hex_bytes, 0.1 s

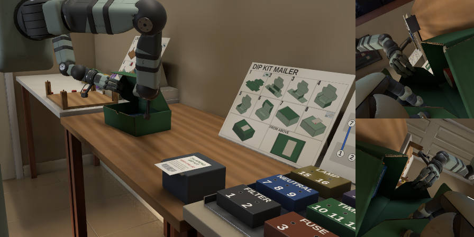R -104 260 1335, 41 41 82, -84 -20 51, 0, tips 13 33 103, 18 43 104, 4 44 104, -10 49 101. L -239 265 1497, 89 42 18, -28 20 94, 0, tips 14 -31 103, 18 -41 105, 4 -41 104, -10 -48 101. Base. Camera 1198, 0 25 97, 100 0 0

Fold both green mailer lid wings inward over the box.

800800800800800800FFF800800800800800800800800800800800800800800800800800800FFF800800800800800800800800800800800800800800800
